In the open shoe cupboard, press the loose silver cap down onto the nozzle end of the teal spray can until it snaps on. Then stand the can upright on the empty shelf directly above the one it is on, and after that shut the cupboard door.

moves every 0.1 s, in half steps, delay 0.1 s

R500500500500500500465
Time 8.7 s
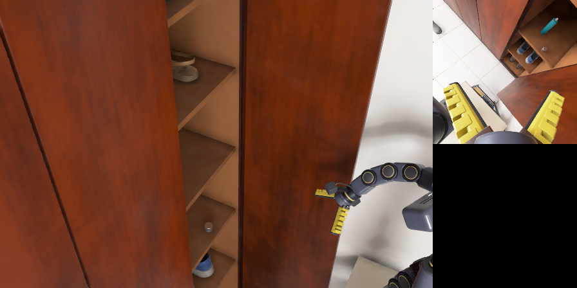C541 R568763476437578499481486597088e635711446

R487510508501504498500
R465524518501512498500
R442536530503522499500
R427548538504530499500
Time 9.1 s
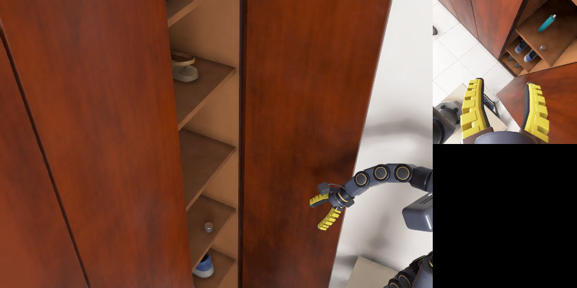C541 R561767480438578505489485598055e627710450

R422554540506534500500
R422558540510536503500
R426556541511538506500
R428560542511538506500
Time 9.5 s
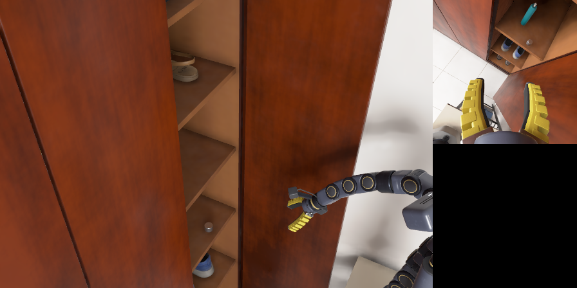C541 R544780489441577524514480597054e606712455

R430560541512538508500
R433560539514538509500
R433562539513536511500
R433566539514534515500
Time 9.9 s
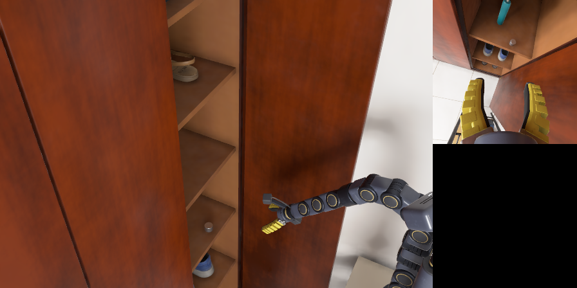C541 R529793498446570546541474588054e581720456

R437568541513532517500e392570510
R437572545515532519500
R437574545516528522500
R442578542516526522500
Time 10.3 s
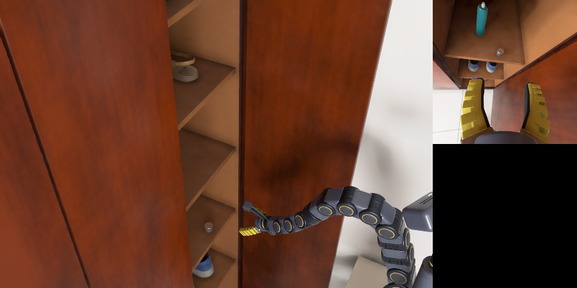C541 R515808507449558564562473573054e559737460

R446580544515524524500
R446580544516520528500
R453576542516518530500
R459568542517516531500
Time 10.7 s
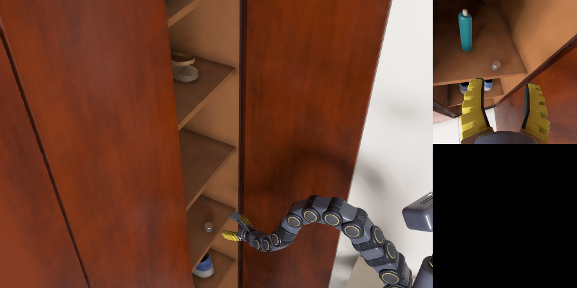C541 R503825516451540577577480560054e544759469

R466566542517514533500
R466568542516512535500
R466570546511508531500
R464570554509504526500
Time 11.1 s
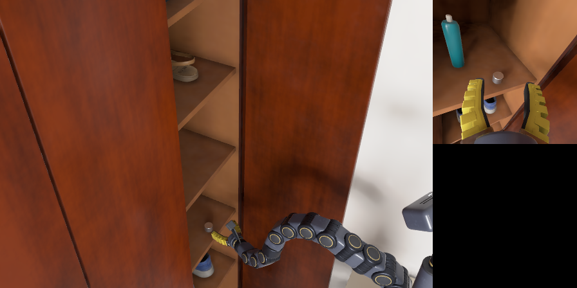C541 R494841527451519585586494551054e535784472

R469560551505502518500
R477544539503500511500
R486524525500500506500
hold
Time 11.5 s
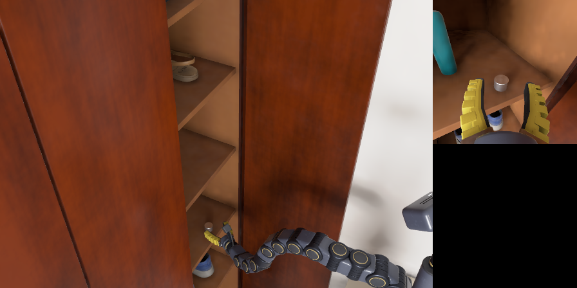C541 R490849533450514586586500550054e533800475

hold
hold
hold
R489510515500498500500
R476522528500496500500
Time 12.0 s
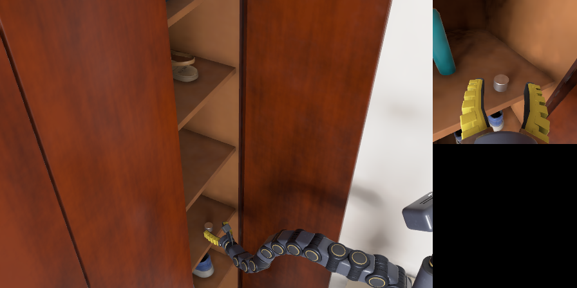C541 R490849534450514585586500551055e532801476

R474528536500496500500
R475528538
R479522533
R486518523
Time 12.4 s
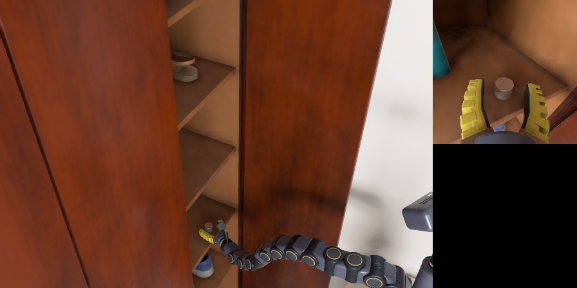C541 R484855542448514584585500552054e532811479

R492508512
hold
R499500502
hold
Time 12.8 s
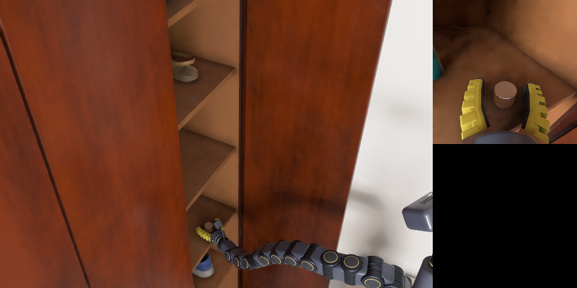C541 R483856544448514584585500552054e532813479

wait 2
R500500500500498500460
R500500500500498500460
R500500500500500500460
R501500498500500500469
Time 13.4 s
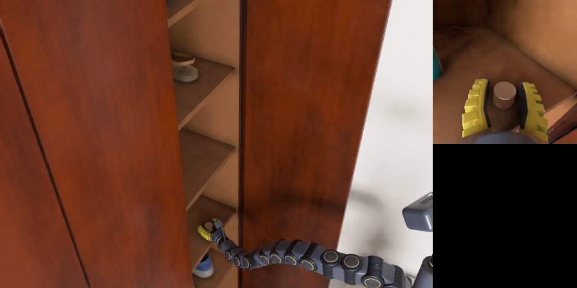C541 R483856544447514584585500553027e532813480

hold
R500500500
R496490494
R490472480502498501500
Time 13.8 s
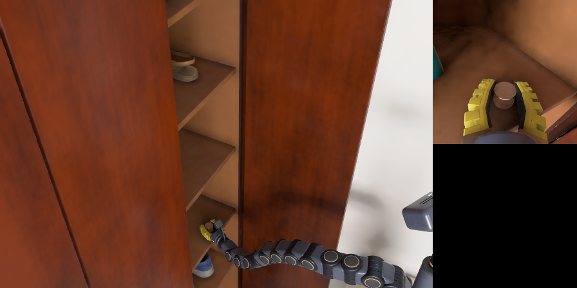C541 R483856544448514584585500553027e532812480

R484452465502494501500
R480434456500492500500
R478426451498488499500
R475424448498484499500
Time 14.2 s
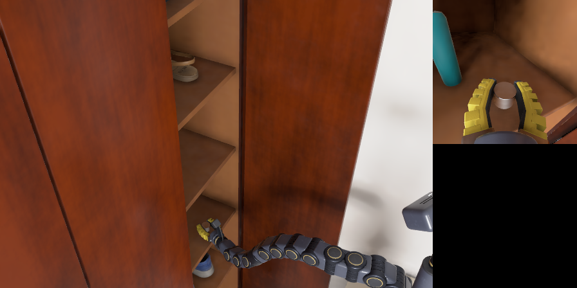C541 R479845536443514581582500557027e531797476

R473424454500482500500
R468424456500478500500
R463432465500474500500
R459442483500472500500
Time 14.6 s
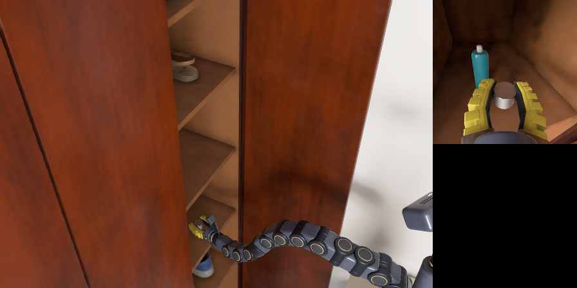C541 R473829526432514572573500569027e532782475

R460462494500476500500
R465478504500482500500
R475488507500488500500
hold
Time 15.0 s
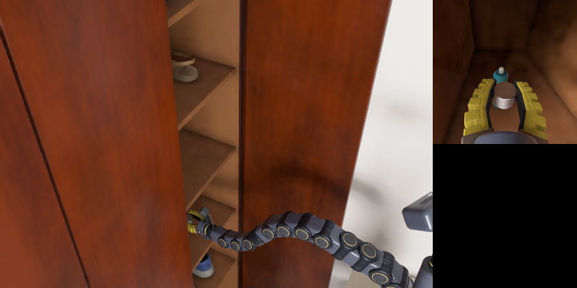C541 R465821525421514560561500579027e533779479

R499500502
R500500500
hold
R489500507
R470498522
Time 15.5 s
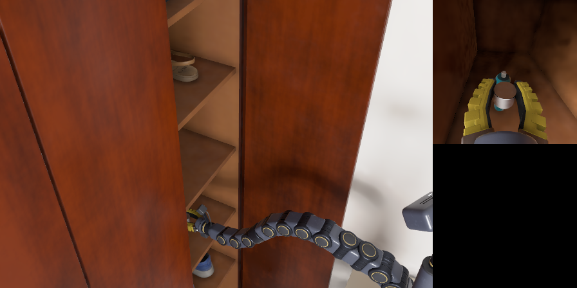C541 R464821525421514559560500580027e532779479

R454498533
R447498540
R453502535e483550520
R464506526e490548518
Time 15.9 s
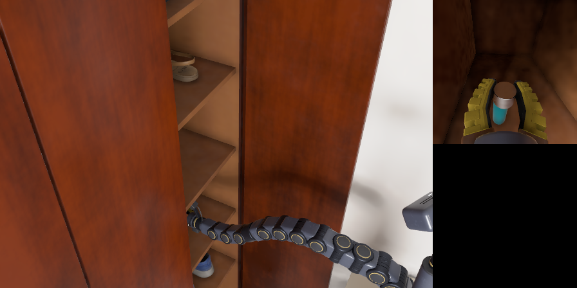C541 R454821533421514560560500580027e528788482

R476516515e496544513
R491520508e499534508
R498524499e503526505
R500522500
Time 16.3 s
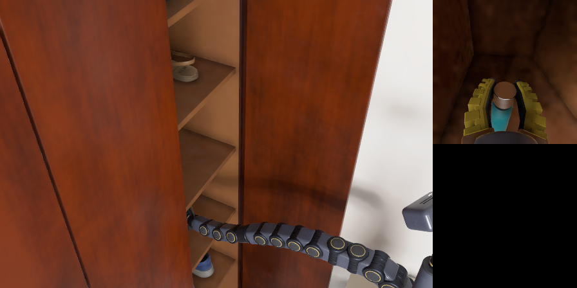C541 R450825535421514559560500580027e528796484

R500518500
R501520498
R501514498
R503504499
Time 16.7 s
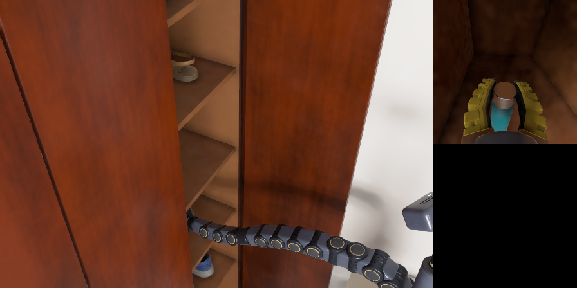C541 R450825536421513560560500580027e528797484

R503492499
R500474500e504474506
R498466499
R500480500
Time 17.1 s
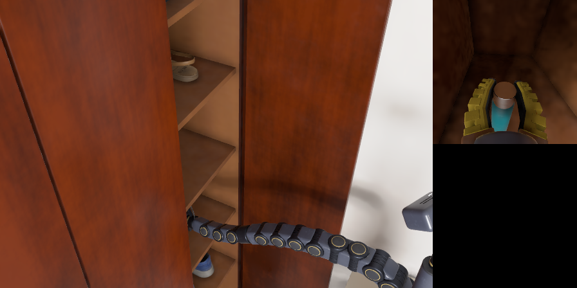C541 R450822536421514560560500580027e529793485

R500494500
hold
hold
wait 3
Re494498492
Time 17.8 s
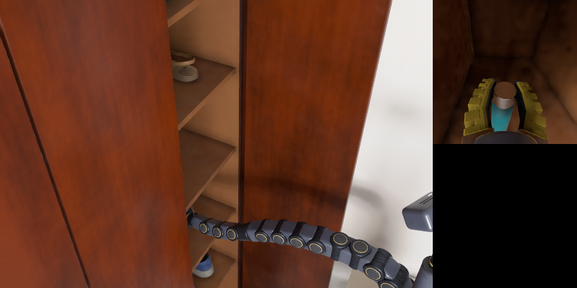C541 R450821535421514559560500580027e529792485

hold
hold
R520498490500502500500e501474484
R541498477500506500500
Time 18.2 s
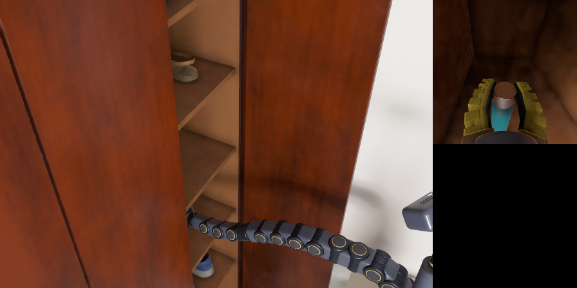C541 R451821535421514560560500580027e528790483

R553496471
R563494468500508500500
R572492464500510500500
R579486458500510500500
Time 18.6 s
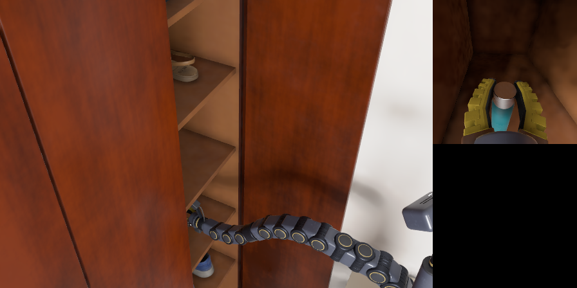C541 R463820528424514563564500577027e532778478

R585472458500510500500
R579448464500512500500e550428487
R570430470500512500500e565426502
R557418472500512500500e573428507
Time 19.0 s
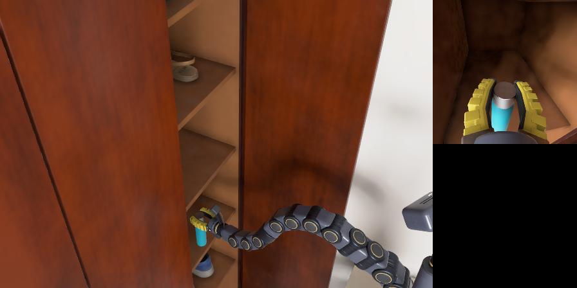C541 R480813520429514569569500572027e543763475

R548408480500510500500e572430506
R538402487500508500500
R532398493502508501500
R524394503502508501500
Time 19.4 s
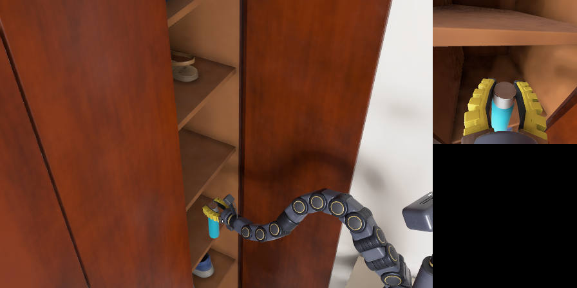C541 R490793516434515573574500567027e556748475

R518392510502506501500
R511394512500506500500
R509394511e527432473
R510394509500504500500
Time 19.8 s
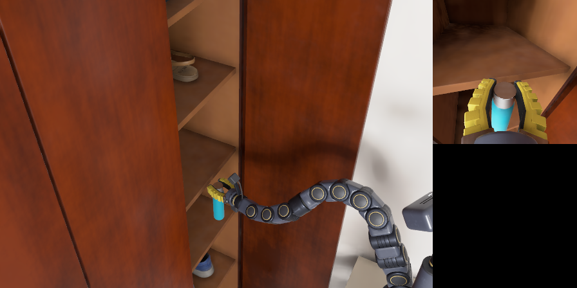C541 R494770518437514577577500563027e564732471

R509394511500506500500
R503398516500504500500
R498402520500504500500
R473424533
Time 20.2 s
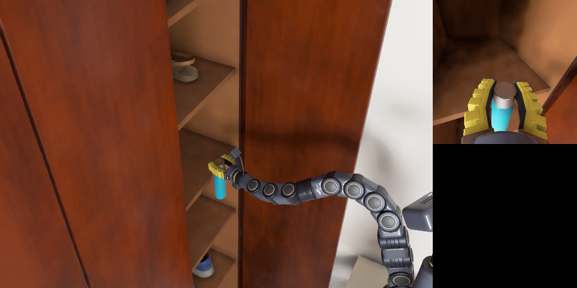C541 R495748521440514579579500561027e568721466

R447460546500502500500
R432488554
R430506555501500498500
R440518544
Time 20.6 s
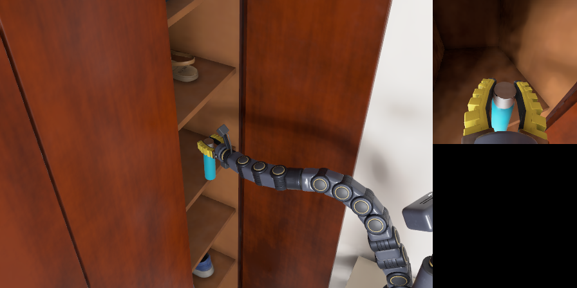C541 R484740531441515579580501560027e554726470

R456524534
R475524519500500500500
R491526508
R499516502
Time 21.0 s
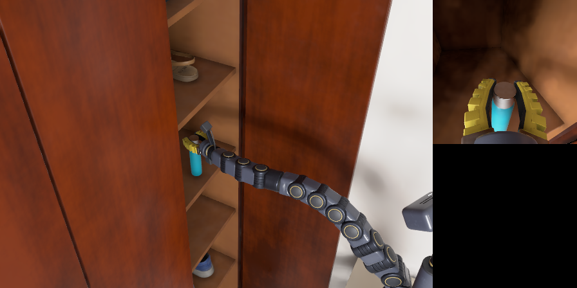C541 R476744537441515579580500560027e547733472

hold
hold
R499504502498502499540
R499504502498500499540
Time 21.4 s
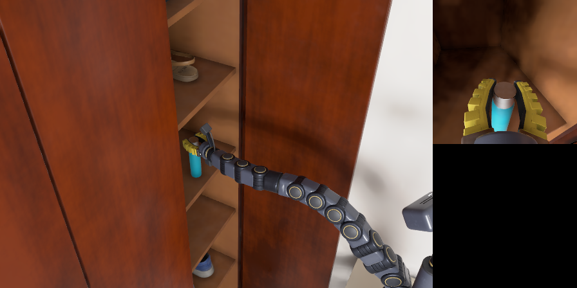C541 R476745537441515579580500560027e547733472

R500504500500500500540
R500500500500500500540
hold
hold
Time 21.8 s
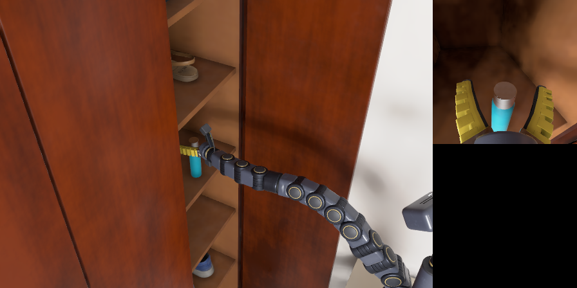C541 R475746537441516579580500560087e547734472

R509500492502500501500
R524500472503498505500
R538494453506496508500
R550488442509494511500
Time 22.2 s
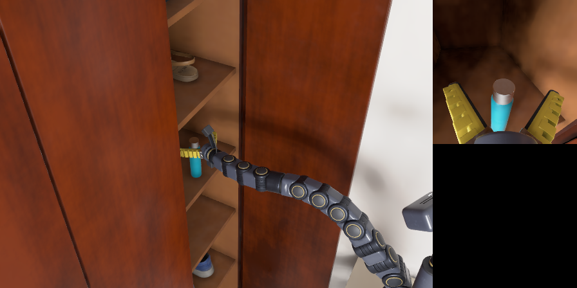C541 R479746533440513579580501560087e553730471

R560480444512492514500
R568468446514484515500
R573454448513476512500
R580444454510472509500
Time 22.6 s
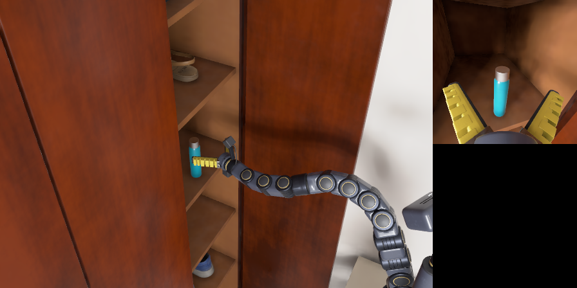C541 R492740521432499573573503568087e574724473

R582440459509472505500
R584436462510470501500
R583434464511472499500
R582432465509472497500
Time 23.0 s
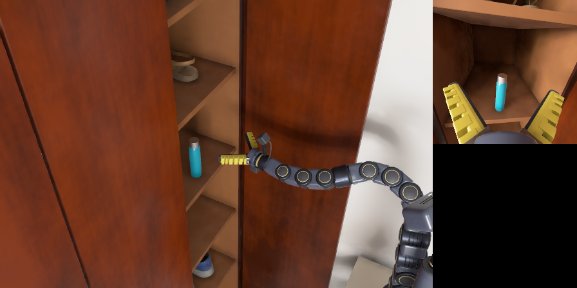C541 R510727512418492557557500582087e601720475

R582430465508474494500
R582432465507476492500
R582434467503476490500
R585434470501478490500
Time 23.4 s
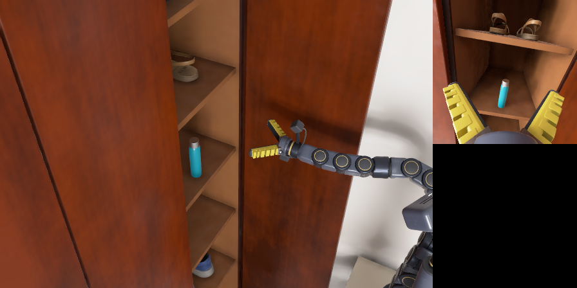C541 R527713504409493541541493591087e622715469

R587432471499482489500
R589434472495484488500
R588436474494486487500
R589436472494488487500e550474455
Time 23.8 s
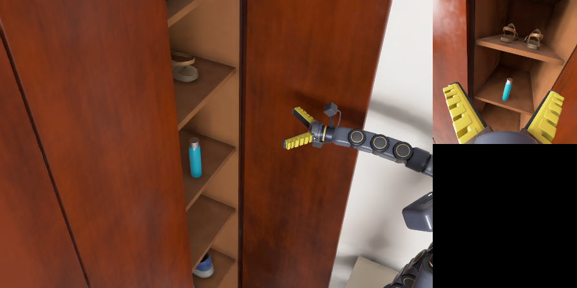C541 R546699498404501529529492595087e636707457

R589438472494490486500
R591444472493494483500
R591446470492500480500
R593448473493504483500
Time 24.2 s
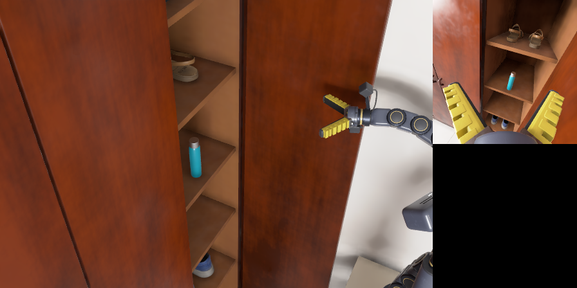C541 R566686491404513523523493597087e644702447

R594450475495508484500
R595454492495512488500
R592460515496514494500
R571472529497512501500
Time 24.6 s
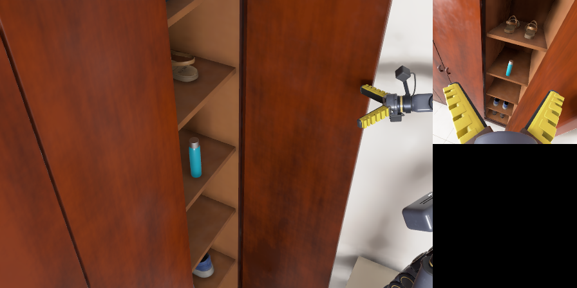C541 R586676488408524529529495596087e647698442

R545484535499510504500
R523490526501506504500
R508498513
hold
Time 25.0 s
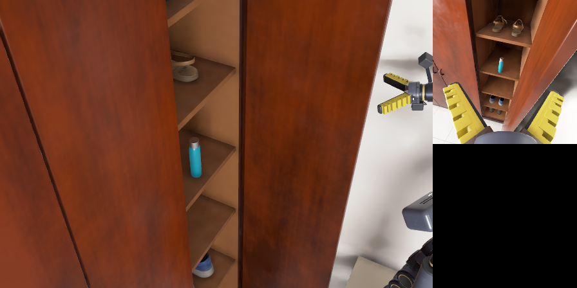C541 R595673493409523534535497594087e647698446

hold
hold
hold
Re507502504
R498500499
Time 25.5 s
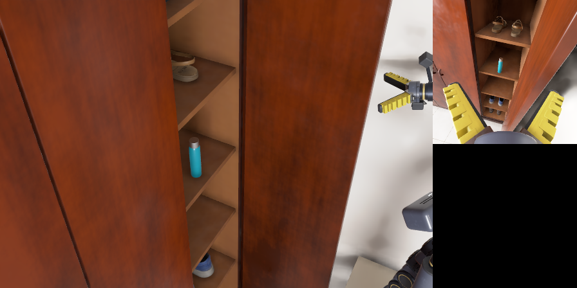C541 R595673494409523535535497594087e648698446

R499498502
R502498521500500506500
R497500543501500511500
R480504550502498513500
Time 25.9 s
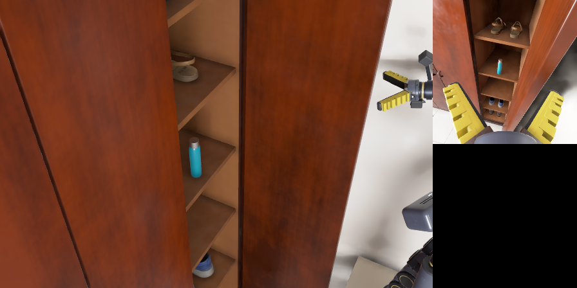C541 R594673498408519534535498594087e648699450

R461506544504496514500
R445506520503496511500
R440502496500496506500
R445498474
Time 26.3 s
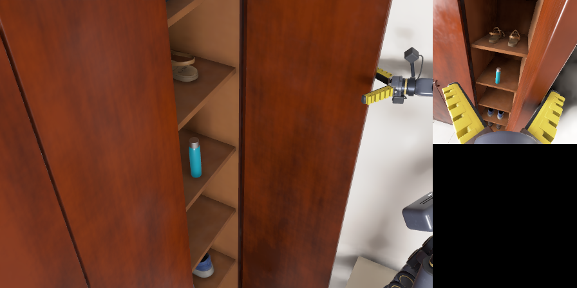C541 R585674503406511533533499595088e646701453

R443500461499498497500
R451498449497502495500
R452500441496504494500
R445502434497504495500e480488452
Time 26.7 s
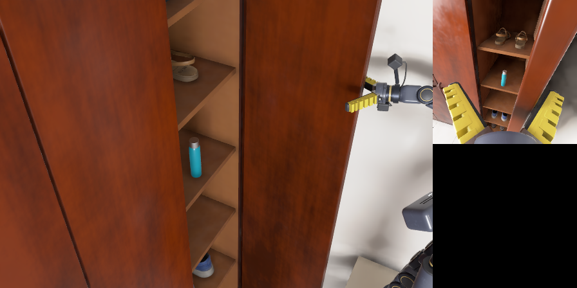C541 R573674493407514533533500594087e641698445

R434508431
R424510429500494500500
R420508435503488505500
R414508441504482508500
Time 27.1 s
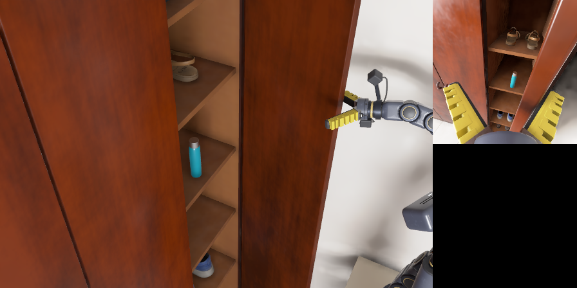C541 R557675478406514530530499595088e635696437

R412508447501480509500
R407510456500484506500
R403508461501486504500
R401510468499488504500
